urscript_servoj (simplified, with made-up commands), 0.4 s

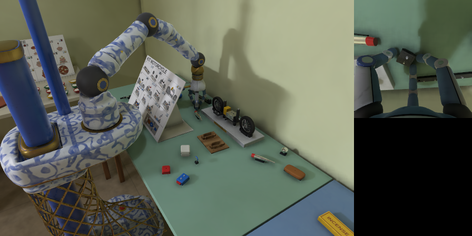R joints -28 60 -23 79 28 46 -58, 599 133 20, 1 0 -100, 59 81 0, 37, tips 0 -46 147, 15 8 146, -14 8 147. Torso joints 572. Base. Camera -48 -833 674, 40 74 -54, 87 -49 -3
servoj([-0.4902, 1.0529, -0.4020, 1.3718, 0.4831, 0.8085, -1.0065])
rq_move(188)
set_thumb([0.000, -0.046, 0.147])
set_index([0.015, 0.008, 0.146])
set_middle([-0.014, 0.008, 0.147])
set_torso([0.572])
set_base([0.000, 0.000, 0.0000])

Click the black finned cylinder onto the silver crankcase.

servoj([-0.4902, 1.0540, -0.4018, 1.3705, 0.4828, 0.8089, -1.0061])
rq_move(215)
set_thumb([0.000, -0.039, 0.146])
set_index([0.008, 0.005, 0.146])
set_middle([-0.008, 0.004, 0.147])
